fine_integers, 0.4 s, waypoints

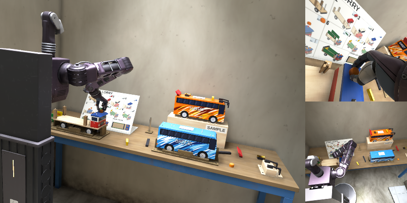R 437 -110 949, 0 0 -100, 88 -47 0, 18, tips 10 24 104, 20 52 105, 7 56 105, -9 36 47, -19 35 43. Base. Camera -913 -806 1358, 95 24 -20, 27 -96 11
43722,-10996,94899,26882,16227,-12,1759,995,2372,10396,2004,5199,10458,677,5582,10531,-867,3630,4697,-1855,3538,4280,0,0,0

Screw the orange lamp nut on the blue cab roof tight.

43682,-11015,94946,26945,16176,-48,2708,975,1782,10419,2044,5817,10472,691,6145,10534,-896,3570,4655,-1826,3540,4285,6,16,0
